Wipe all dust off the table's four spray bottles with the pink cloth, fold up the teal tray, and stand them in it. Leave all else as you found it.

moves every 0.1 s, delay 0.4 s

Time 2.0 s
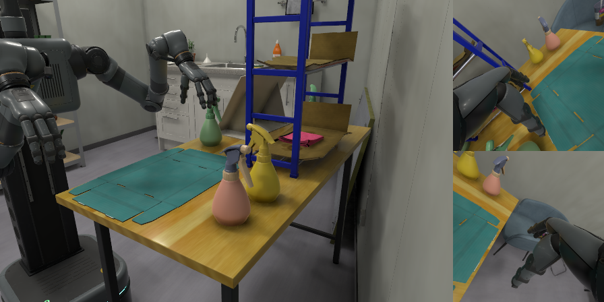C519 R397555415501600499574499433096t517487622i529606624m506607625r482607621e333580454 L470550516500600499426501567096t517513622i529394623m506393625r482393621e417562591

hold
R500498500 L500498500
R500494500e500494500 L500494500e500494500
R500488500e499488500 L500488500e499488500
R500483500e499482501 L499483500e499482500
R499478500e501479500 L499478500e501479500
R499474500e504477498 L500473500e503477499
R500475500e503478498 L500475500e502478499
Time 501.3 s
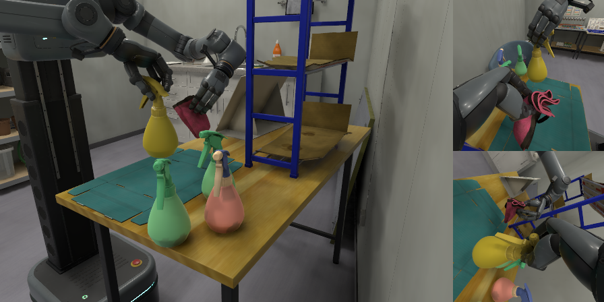C519 R451535446544587477557493582011t517531623i524558625m506558625r486558621e335486401 L472548487439579494490501600007t513474624i524452624m506451625r488454620e455510591

R498522501 L501500492500496501500
R500513501 L501500495
R499508500
R499505500
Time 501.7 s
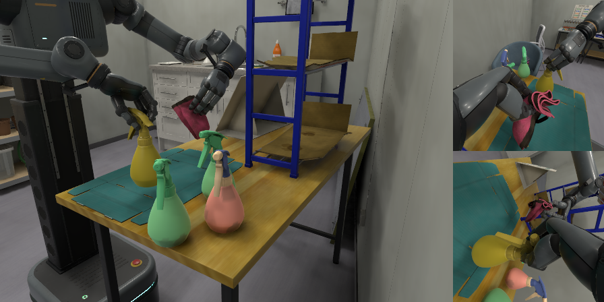C519 R443553446547581465561500580011t517531623i524558625m506558625r486558621e328499406 L473547482437577490485500599007t513474624i524452624m506450625r488454620e456511588

R500504500
L500499500500500501500
Rt505534485m500488494r500497499
hold
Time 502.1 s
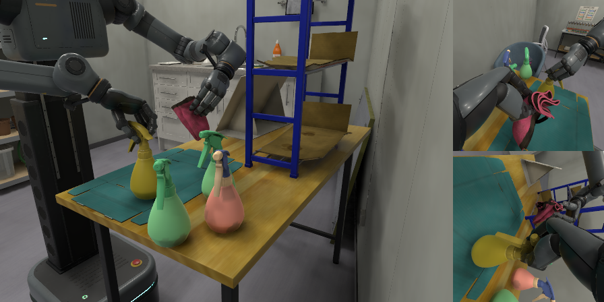C519 R443559446547581465560500580011t517531623i524558625m506558625r486558621e327502407 L473547480437577488482500598007t513474623i524452624m506450625r488454620e456511587

hold
hold
hold
L499500501
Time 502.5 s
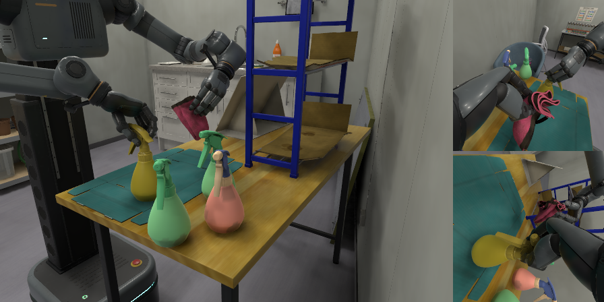C519 R443560446547581465560500580011t517531623i524558625m506558625r486558621e328503407 L473547480436576488482500598007t513474623i524452624m506450625r488454620e456511587

hold
hold
L500499501
hold
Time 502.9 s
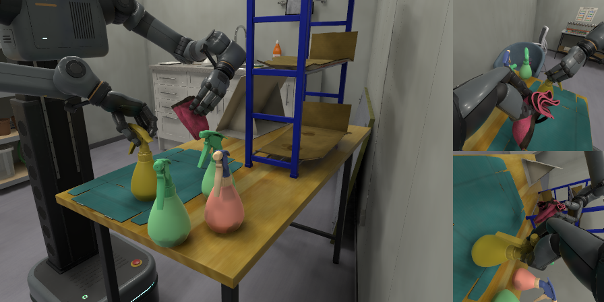C519 R443560446547581465560500580011t517531623i524558625m506558625r486558621e328503407 L473547480436576488482500598007t513474623i524452624m506450625r488454620e456511587

hold
R499500500t503528489i499483492m500490495
Rt501511497i499493498m500496498r500499500
Rt500499500i500501500m500501500r500501500
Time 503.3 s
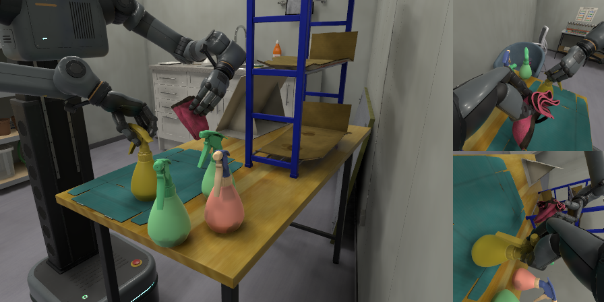C519 R443560446547581465560500580011t517531623i524558625m506558625r486558621e328503407 L473547480436576488482500598007t513474623i524452624m506450625r488454620e456511588

Rt500499500i500501500m500501500
Rt500499500i500502500m500502500r500502500
Rt500499500i500502500m500502500r500503500
Rt500496500i501506500m500506500r500505500
